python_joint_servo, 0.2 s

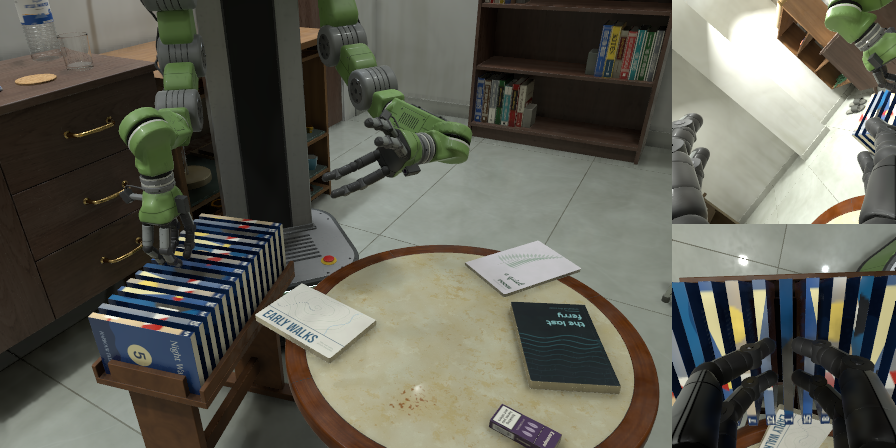R joints 13 -8 54 61 129 136 -28, 496 -292 576, 0 0 -100, -81 59 0, 14, tips 18 -16 146, 18 15 146, -18 15 147, -18 -15 147. L joints 9 8 43 38 127 -97 -24, 638 35 779, 31 -94 13, -57 -29 -77, 126, tips 19 83 141, 18 -83 142, -18 -83 141, -18 83 141. Torso joints 446. Base. Camera 1478 -254 1150, -83 26 -49, 31 95 -4
right.servo_j([0.225, -0.138, 0.939, 1.063, 2.256, 2.371, -0.484])
right.gripper.move(0.014)
right.move_thumb(0.018, -0.016, 0.146)
right.move_index(0.018, 0.015, 0.146)
right.move_middle(-0.018, 0.015, 0.147)
right.move_ring(-0.018, -0.015, 0.147)
left.servo_j([0.153, 0.145, 0.752, 0.658, 2.214, -1.684, -0.413])
left.gripper.move(0.126)
left.move_thumb(0.019, 0.083, 0.141)
left.move_index(0.018, -0.083, 0.142)
left.move_middle(-0.018, -0.083, 0.141)
left.move_ring(-0.018, 0.083, 0.141)
torso.move(0.446)
base.move(0.000, 0.000, 0.000)

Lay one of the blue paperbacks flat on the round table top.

right.gripper.move(0.015)
right.move_thumb(0.018, -0.015, 0.146)
left.servo_j([0.132, 0.181, 0.707, 0.667, 2.251, -1.920, -0.516])
left.move_thumb(0.018, 0.083, 0.142)
left.move_middle(-0.018, -0.082, 0.142)
